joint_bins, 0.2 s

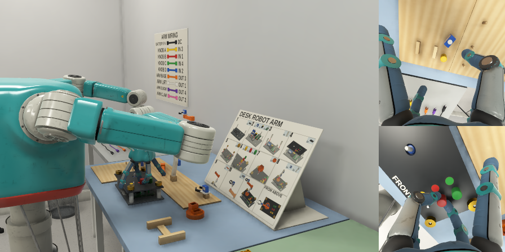R joints 70 38 -67 122 -104 90 0, 339 -78 56, 1 10 -100, 9 -99 -10, 9, tips 0 -11 122, 85 0 118, 0 11 122, -76 0 122. L joints 78 61 -77 95 -90 81 -77, 499 278 72, 1 1 -100, -61 -79 -1, 88, tips 0 51 123, 95 0 110, 0 -51 123, -97 0 108. Torso joints 380. Base. Camera -148 -1095 450, 54 82 -19, 83 -55 -1

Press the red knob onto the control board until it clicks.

128 128 128 128 128 128 128 0 128 128 128 128 128 128 128 128 128 128 128 128 128 128 128 128 128 128 128 178 128 128 128 128 128 128 128 128 128 128 128 128 128 128 128 128
